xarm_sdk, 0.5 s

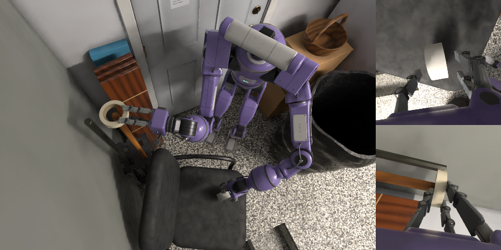R 541 -400 1317, 19 -98 0, 0 0 100, 24. L 564 152 637, 10 -10 -99, -70 -71 0, 90. Camera 795 -34 2164, -34 -14 -93, -38 93 0
right.set_servo_cartesian([541.3, -400.1, 1317.4, 90.0, 0.2, 11.0])
right.set_gripper_position(160)
left.set_servo_cartesian([563.8, 151.8, 637.4, 179.9, -8.4, -44.4])
left.set_gripper_position(596)

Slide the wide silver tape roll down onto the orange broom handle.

right.set_servo_cartesian([528.5, -403.8, 1204.9, 90.0, 0.2, 24.9])
right.set_gripper_position(0)
left.set_servo_cartesian([567.3, 151.5, 618.8, 180.1, -8.6, -44.6])
left.set_gripper_position(330)
